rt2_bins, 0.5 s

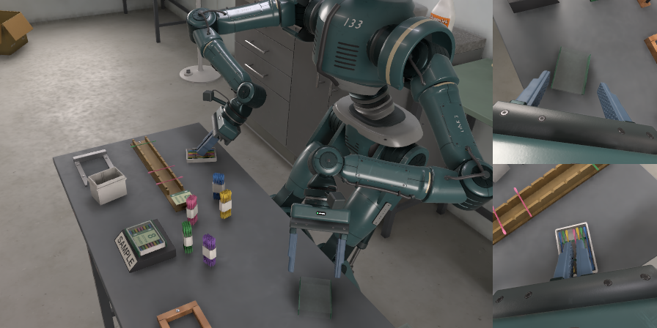R 460 -93 24, 58 -24 -77, -39 -92 -1, 7. L 468 432 50, 40 50 -77, 81 -59 3, 78. Base. Camera 920 930 734, -42 -71 -56, -87 49 3

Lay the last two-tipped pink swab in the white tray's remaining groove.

0 140 135 139 128 128 137 236 128 128 128 128 128 128 75 128 128 128
